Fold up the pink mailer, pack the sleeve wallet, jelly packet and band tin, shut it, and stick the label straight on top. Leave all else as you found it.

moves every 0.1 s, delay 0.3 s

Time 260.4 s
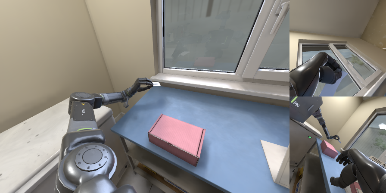C534 R598605235465579551455439565052t515513624i521580625m504580625r487581622l473583610e586614141 L500580392599510510488598518000t515459624i521447625m504449625r487452621l472451609e425565334 E554529

hold
hold
hold
hold
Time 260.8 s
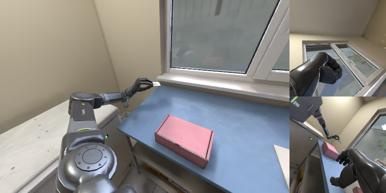C534 R597605235465579551455438565052t515513624i521580625m504580625r487581622l473583610e585614143 L500580392599511510488598518000t515459624i521447625m504449625r487452621l472451609e421565334 E554529

hold
Lt499493498
hold
hold
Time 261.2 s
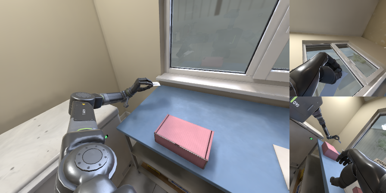C534 R597605236465579551455439565052t515513624i521580625m504580625r487581622l473583610e585614143 L500580393599511510488598518000t515459624i521447625m504449625r487452621l472451609e421565334 E554529

hold
R493496525496499496500t500505500i500495500m500495500r500495500l500496500 L507501481500505501500
R486493550491497492500t500511500i500489500m500489500r500489500l500491500 L514503463500510501500
R482491563489496490500t500512500i500488500m500488500r500488500l500490500 L517505455501513501500
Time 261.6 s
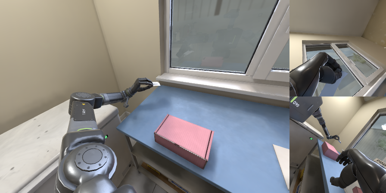C534 R597605235465579551455438565052t515513624i521580625m504580625r487581622l473583610e585614143 L500580393599511510488598518000t515459624i521446625m503449625r487451621l472451609e421565334 E554529

R482491564489497490500t500511500i500488500m500488500r500488500l500490500 L517505456501513501500t499492497m501502499
R482491564489498489500t500510500i500489500m500489500r500489500l500489500 L516505455500513501500t499491497i500506498m501503499r500501500
R482490564489497489500t500509500i500495500m500494500r500494500l500490500 L517504453500513501500t499490496
R482491564489497489500t500504500i500496500m500496500r500496500l500494500 L517504454501513501500i500507498m500503498
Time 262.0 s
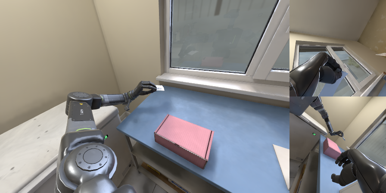C534 R591604255472588539446452569030t515524624i521569625m504569626r487570622l473573610e593611157 L505582378599512496489597520000t515459624i521446625m504449625r487451621l472451609e419564333 E554529

R481491563489497490500t500500499i500499500 L517504455501513501500r501502499
R481491563489497490500t500504498i500496499m500498499 L516504455500513502500t499490496
R481491563490497489500t500502500i500499500m500500499 L516504454500513502500t499491497i499506498m500503499
R481491563490497489500t500502500i500499500m500499500 L517504454501513501500t499490496
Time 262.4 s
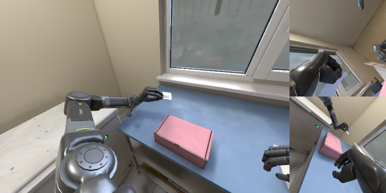C534 R584601281484596522437473573013t515533625i521561625m504560626r487561622l473563610e601603186 L512584359597513479491597522000t515459624i521447626m504449625r487452622l472451609e418563332 E554529

R482492559490498490500t501505499i500498499m500498500 L517504454501513501500t500489496i499507497
R488494537493499493500t501509497i500495498m500497499 L517504455501513501500
R495497513t500498501i500501501m500501500 L517504455500513501500
R500499499501500499500t499495502 L517504453500513501500
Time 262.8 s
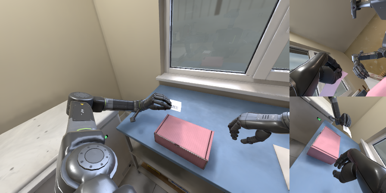C534 R577598306498600506431494572009t515535624i521559625m504559625r487560622l473562610e598588215 L520587340591515462494597524000t515459624i521447626m504450625r488452621l472451609e419564333 E554529

R500499498 L516504455501512501500t499493498i500505498m501502499r499500500
Ri500501500 L510502472501507501500
Lr500501500
Lm500502499
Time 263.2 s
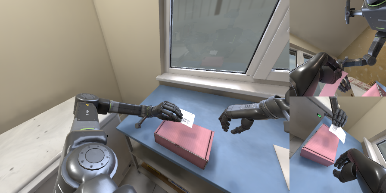C534 R575597312502600502430500572008t515535624i521559626m504559625r487560622l473562610e593580226 L527589321582517446497597525000t515459624i521447625m504450625r488452621l472451609e424568335 E554529

Lr501502499
hold
hold
L500499499500501500500
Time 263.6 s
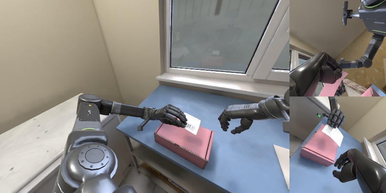C534 R575597313502600502430500572010t515534624i521560626m504559625r487560622l473562610e593580226 L528590316580518443497597526000t515459624i521447625m504449626r488452622l472451609e426570336 E554529

R501498498
L500499498500500500500
hold
hold
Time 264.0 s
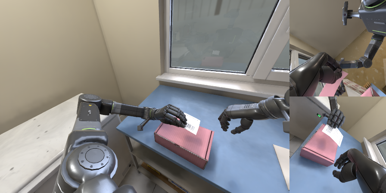C534 R575597313502600502430500572010t515534624i521560626m504559625r487560622l473562610e593580226 L528590316580518442497597526000t515459624i521447625m504449626r488452621l472451609e426570336 E554529

hold
L500509499500501503500
L499518498501503505500e507502503
L499521497501503506500
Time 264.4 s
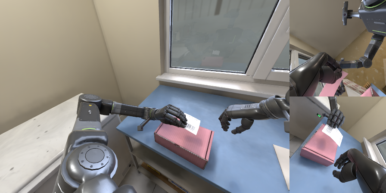C534 R575597312502600502430500572010t515534624i521560626m504559625r487560622l473562610e593580226 L528590316580518442497597526000t515459624i521447625m504449626r488452621l472451609e426570336 E554529

L499517497502501506500
L499515497502500506500
L498513497502500505500
L498511497502500505500t500493497
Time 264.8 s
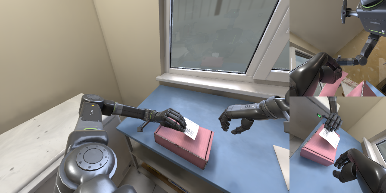C534 R575597312502600502430500572010t515534624i521560626m504559625r487560622l473562610e593580226 L528597316577523440492596526000t515459624i521447625m504449626r488452621l472451609e428571337 E554529

L499510497502499505500
hold
L500501498501500501500
hold
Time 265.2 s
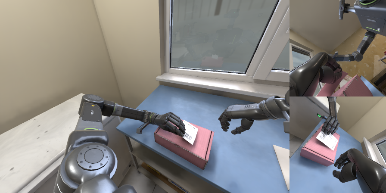C534 R575597312502600502430500572010t515534624i521560626m504559625r487560622l473562610e593580226 L527603315575531441484594529000t515459624i521447625m504449626r488452621l472451609e428571337 E554529

hold
R480500508e495496508
R460501518e492487515
R449501523e490479518
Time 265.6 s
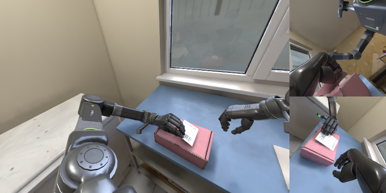C534 R575597312502600502430500572010t515534624i521560626m504559625r487560622l473562610e593580226 L527604315574533442482594530000t515459624i521447625m504450625r488453621l472451609e428571337 E554529

R452502522e490475518
R457506518e489478516 L500499498501500501500
R464511513e490484513 L500500498502500503500
R472514508e492490509 L500501498502500503500
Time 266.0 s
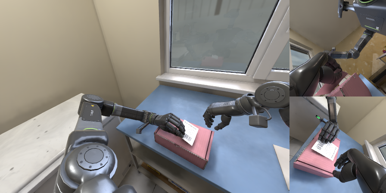C534 R560598320503600502430500572010t515534624i521560626m504559625r487560622l473562610e590575230 L527604315574532442483594530000t515459624i521447625m504450625r488453621l472451609e428571337 E554529

R477516505e493494507 L500501498502500503500
R486513502e496497504 L500500498
R494512499e499499501
R500511498e501500499
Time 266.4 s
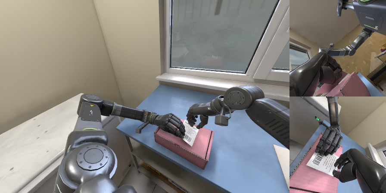C534 R546603325503600502430500572010t515534624i521560626m504559625r487560622l473562610e587568235 L527605315573536442479593532000t515460624i521447625m504450625r488453621l472451609e427570337 E554529

R501509498
R502505501e498498502
R504503504e496495505
R506502507e494494506 Lr500499500
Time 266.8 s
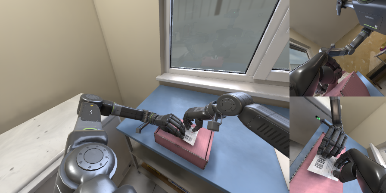C534 R543609326503600502430500572010t515534624i521560625m504559625r487560622l473562610e586567236 L527605315573537443478592532000t515460624i521447625m504450625r488453621l472451609e427570336 E554529

R506502507e494496506
R505501505e495498504
Re498500502 Lt501491497i500506498m500502499
Rt497499500i501501500 Lt500493498i500505498
